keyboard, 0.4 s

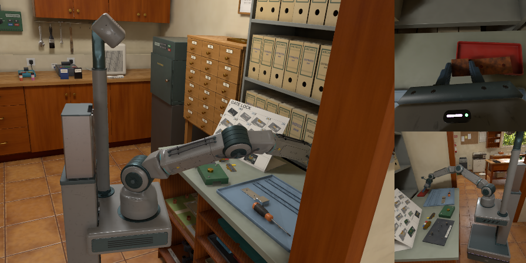R 603 672 1255, 51 78 36, 56 2 -83, 40. Base. Camera 750, 2 35 94, 100 -7 0

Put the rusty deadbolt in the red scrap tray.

> d32 f21 s15 e6 x10
